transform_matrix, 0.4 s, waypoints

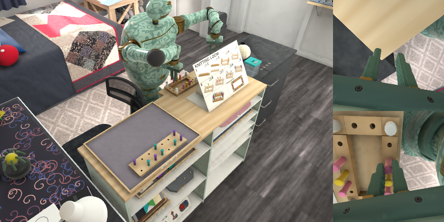R 300 -52 58, 0 0 -100, -99 -12 0, 14. L 358 332 102, -1 0 -100, -86 -50 0, 28. Base. Camera 1181 -1167 1050, -48 56 -67, 77 64 -2
right matrix: 0.123 -0.992 -0.003 0.300 -0.992 -0.123 0.004 -0.052 -0.005 0.002 -1.000 0.058; gripper: 0.014
left matrix: 0.504 -0.864 -0.005 0.358 -0.864 -0.504 0.003 0.332 -0.005 0.003 -1.000 0.102; gripper: 0.028
base: 0.000 0.000 0.000

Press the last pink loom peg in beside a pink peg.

right matrix: 0.122 -0.992 -0.002 0.300 -0.992 -0.122 0.006 -0.051 -0.006 0.002 -1.000 0.046; gripper: 0.000
left matrix: 0.504 -0.864 -0.006 0.358 -0.864 -0.504 0.003 0.331 -0.006 0.003 -1.000 0.101
